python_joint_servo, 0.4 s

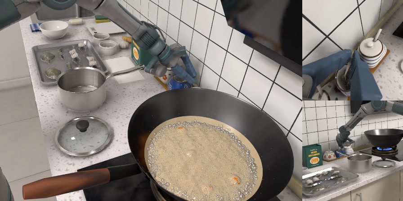R joints 27 65 65 -74 35 -34, 706 -502 948, 21 -73 -65, -84 20 -50, 5. Torso joints 262. Camera -142 -592 1470, 76 23 -61, 32 -94 6
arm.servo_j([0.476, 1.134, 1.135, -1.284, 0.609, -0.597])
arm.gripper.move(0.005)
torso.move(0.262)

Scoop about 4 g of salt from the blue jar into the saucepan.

arm.servo_j([0.544, 1.069, 1.240, -1.251, 0.387, -0.470])
arm.gripper.move(0.000)
